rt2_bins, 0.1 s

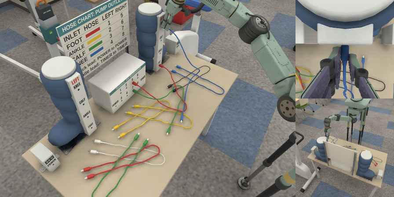R 917 -128 336, 30 1 -95, 1 -100 0, 13. Base. Camera 411 758 913, 37 -54 -76, -81 -59 2

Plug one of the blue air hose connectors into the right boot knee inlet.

0 128 128 128 128 128 128 198 128 128 128
